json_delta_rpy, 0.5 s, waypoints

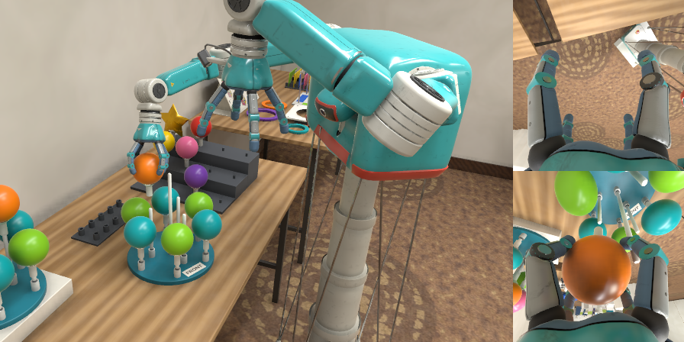R 588 -112 1037, 7 38 -92, -57 77 27, 81, tips 0 -50 123, 46 0 123, 0 45 123, -48 0 123. L 439 332 1323, 0 0 -100, 0 -100 0, 126, tips 0 73 123, 73 0 123, 0 -73 123, -73 0 123. Base. Camera 622 1058 1602, -25 -87 -43, -97 25 7

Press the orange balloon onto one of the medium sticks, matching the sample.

{"right": {"position": {"x": -1.3, "y": 7.6, "z": -9.3}, "rotation": {"roll": 0.1, "pitch": -0.1, "yaw": 0.0}, "grip": 0.53, "thumb": {"thumb_x": 0.0, "thumb_y": 14.1, "thumb_z": -1.0}, "index": {"index_x": -22.0, "index_y": -2.0, "index_z": -4.0}, "middle": {"middle_x": 0.0, "middle_y": -20.8, "middle_z": -3.8}, "ring": {"ring_x": 22.0, "ring_y": -2.0, "ring_z": -3.0}}, "left": {"position": {"x": -0.1, "y": -0.7, "z": 0.1}}, "base": {"forward": 0.2, "left": 0.0, "turn_left": 0.0}}
